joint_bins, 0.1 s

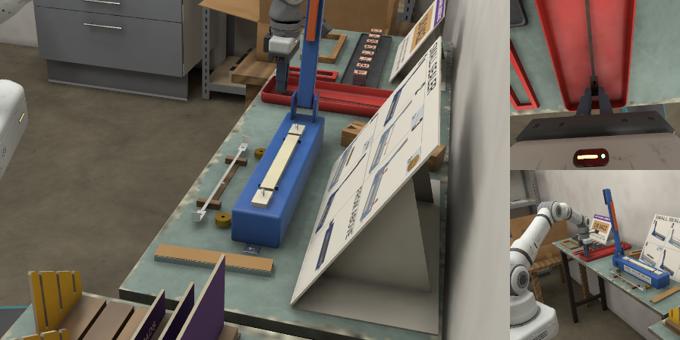R joints -21 59 59 0 63 41, 719 249 25, -1 0 -100, -35 -94 0, 13. Torso joints 443. Base. Camera 506 -1198 592, 10 88 -47, 100 -9 4

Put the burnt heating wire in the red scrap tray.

128 127 130 127 125 129 55 128 128 128 128
